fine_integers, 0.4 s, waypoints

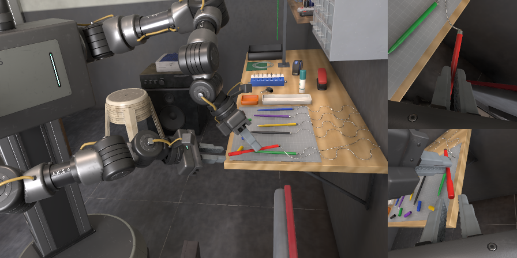R 564 293 75, 30 88 -37, 74 -46 -50, 18. L 609 385 76, 47 34 -82, 82 -51 25, 7. Camera 1111 -234 531, -69 57 -44, 67 74 -9
56415,29261,7504,-19359,-6783,-8690,1809,60927,38521,7639,-25175,-15209,-9351,675

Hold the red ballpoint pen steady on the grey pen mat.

54184,22860,11174,-19336,-6809,-8661,1809,60016,45032,6164,-25799,-13394,-8636,0
